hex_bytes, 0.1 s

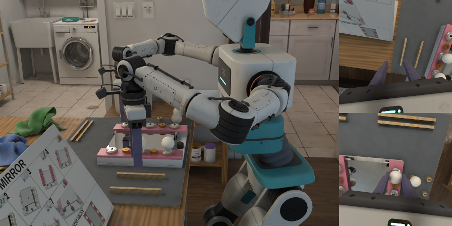R -190 557 1464, 0 100 0, 17 0 99, 43. L -104 496 977, 0 100 0, -20 0 98, 54. Base. Camera 651, -1 35 94, 100 2 0

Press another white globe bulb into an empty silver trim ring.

7FF7FE81D800800800BC0800800800800800800942800800800
